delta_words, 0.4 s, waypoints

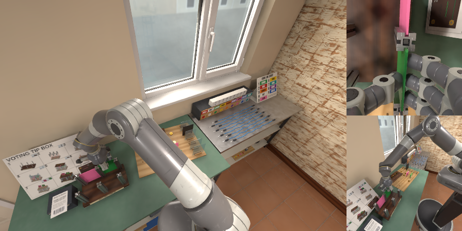R -421 803 401, -5 99 10, -48 -12 87, 0, tips 0 -13 175, 30 9 177, 0 9 177, -30 8 178. Base. Camera 963, 0 70 71, 100 0 0

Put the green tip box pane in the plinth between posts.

R down 15 tipaway 0t500518491i500490496m500491496r500489495 B500500500
